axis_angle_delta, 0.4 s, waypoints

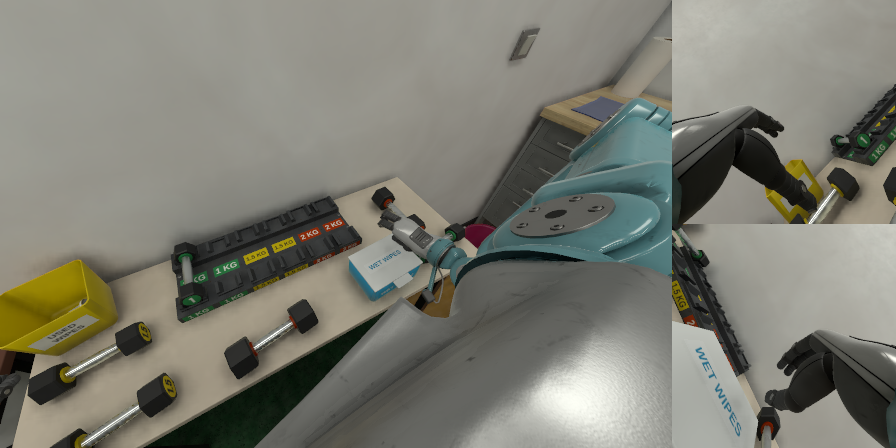R 307 -432 131, 67 -30 -68, 74 19 64, 36, tips 15 21 125, 21 73 126, 4 72 125. L 422 261 186, 61 -43 -67, -55 38 -74, 96, tips 15 12 123, 21 -106 124, 4 -106 125. Base. Head -43 49. Camera 105 -53 621, 48 -45 -75, -68 -73 0

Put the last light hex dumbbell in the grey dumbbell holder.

right position: -9.4 -13.4 -3.6; rotation: 0.04 0.47 -0.88 21.0; gripper: 3.7; thumb: 0.0 0.0 0.0; index: 0.0 0.0 0.0; middle: 0.0 0.0 0.0
left position: 0.0 0.0 0.0
base: 0.0 0.0 0.0
